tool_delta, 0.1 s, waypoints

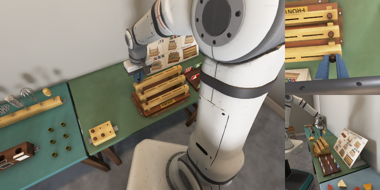R -20 511 428, 0 100 0, -89 0 -46, 14. Camera 674, 0 83 55, 100 0 0

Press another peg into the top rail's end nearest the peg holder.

R500500514501500500486
